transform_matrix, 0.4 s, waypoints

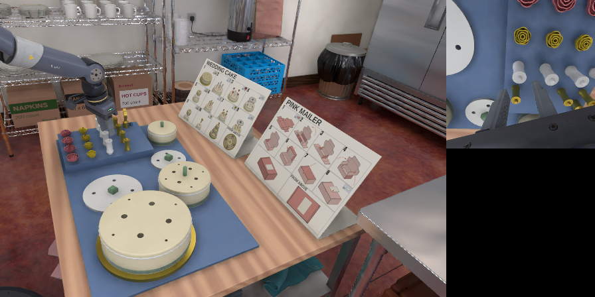R 574 223 909, 16 8 -98, -40 92 0, 36. Base. Camera 410 -829 1502, 44 72 -53, 88 -47 9
matrix: -0.900 -0.403 0.165 0.574 -0.395 0.915 0.076 0.223 -0.181 0.003 -0.983 0.909; gripper: 0.036
base: 0.000 0.000 0.000

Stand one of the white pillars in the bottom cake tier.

matrix: -0.900 -0.403 0.165 0.573 -0.395 0.915 0.076 0.223 -0.181 0.003 -0.983 0.834
